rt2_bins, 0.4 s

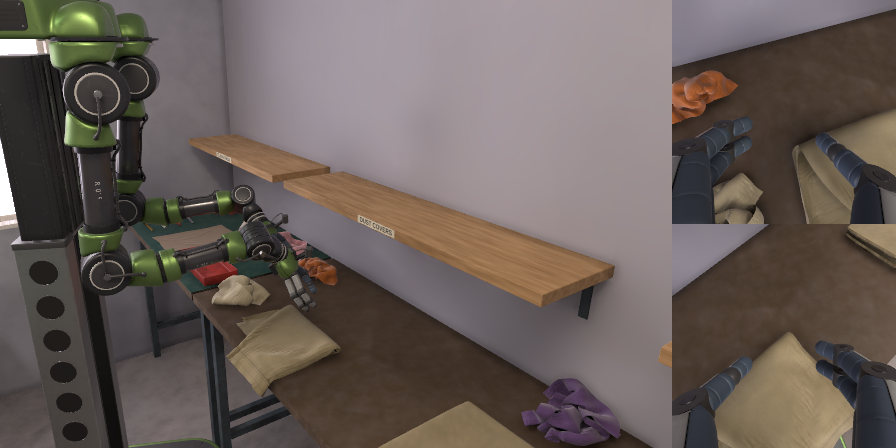R 519 -97 955, 53 -11 -84, -25 -97 -3, 69, tips 0 -44 146, 12 42 147, -12 42 147. L 488 168 956, 60 2 -80, -2 -100 -4, 69, tips 0 44 145, 12 -42 146, -12 -42 146. Base. Camera 363 -1365 1607, 17 93 -33, 98 -18 0

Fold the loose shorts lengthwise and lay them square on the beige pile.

0 135 128 109 141 154 93 114 128 128 128 128 128 128 128 128 128 126 112 110 136 159 88 114 128 128 128 128 128 128 128 128 128 128 128 128
